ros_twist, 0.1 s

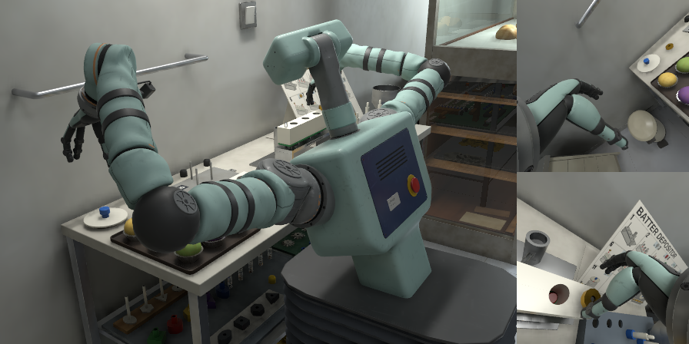R 494 -513 162, 0 0 -100, 92 -38 0, 74, tips 10 -7 103, 20 80 106, 5 80 105. L 418 420 273, 0 0 -100, -100 -9 0, 81, tips 13 10 103, 18 -89 104, 3 -90 105. Base. Camera -380 952 592, 57 -74 -37, -80 -60 -4

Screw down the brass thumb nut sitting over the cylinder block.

right_twist: {linear: {x: 0.042, y: 0.015, z: -0.005}, angular: {x: 0.00, y: 0.00, z: 0.00}}
right_gripper: {position: 0.062}
right_thumb: {thumb_x: 0.000, thumb_y: 0.023, thumb_z: 0.011}
right_index: {index_x: 0.000, index_y: 0.000, index_z: 0.000}
right_middle: {middle_x: 0.000, middle_y: 0.000, middle_z: 0.000}
left_twist: {linear: {x: 0.000, y: 0.000, z: 0.000}, angular: {x: 0.00, y: 0.00, z: 0.00}}
left_gripper: {position: 0.081}
left_thumb: {thumb_x: 0.000, thumb_y: 0.000, thumb_z: 0.000}
left_index: {index_x: 0.000, index_y: 0.000, index_z: 0.000}
left_middle: {middle_x: 0.000, middle_y: 0.000, middle_z: 0.000}
cmd_vel: {linear: {x: 0.000, y: 0.000}, angular: {z: 0.00}}
